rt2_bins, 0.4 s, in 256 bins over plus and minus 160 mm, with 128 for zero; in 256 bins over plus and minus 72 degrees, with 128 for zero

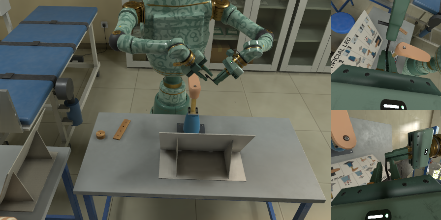R 520 52 1154, 1 71 -70, 0 70 71, 22. L 520 99 1123, 0 -70 -71, -100 0 0, 4. Base. Camera 1615 -333 1868, -77 14 -62, 17 99 1

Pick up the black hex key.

0 128 131 125 128 128 128 205 128 128 128 128 128 128 255 128 128 128
